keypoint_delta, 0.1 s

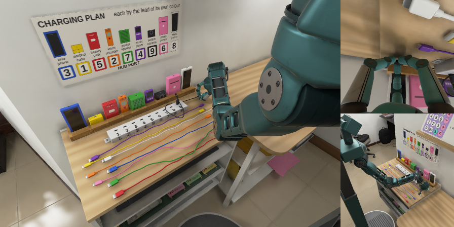R 173 571 785, -37 84 39, -90 -21 -38, 9, tips 0 -13 151, 10 6 151, -12 7 152. Base. Camera 592, 1 67 74, 100 -1 0

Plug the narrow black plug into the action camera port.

R506508492479486510496489516t500503499i498498499m507495496 B500500500
